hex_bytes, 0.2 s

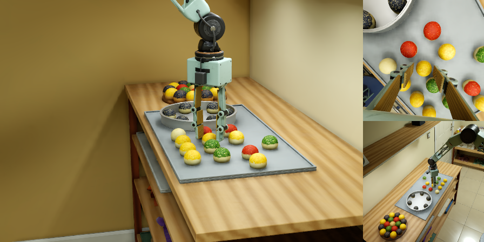R 76 577 1854, -1 100 0, 83 1 -56, 63. Base. Camera 630, -1 28 96, 100 2 0

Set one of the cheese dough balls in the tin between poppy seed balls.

8007FF87D7F87FD800A42800800800
